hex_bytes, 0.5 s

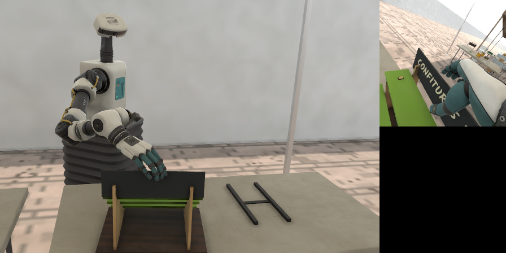R -93 461 1039, 42 91 -5, 66 -34 -67, 79, tips 15 2 124, 21 96 126, 4 95 125, -12 97 121, -27 88 109. Base. Camera 746, 1 28 96, 100 -5 0

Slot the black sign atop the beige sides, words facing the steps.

AC68A743D8008008002D5800800800800800800800800800800800800800800800800800800
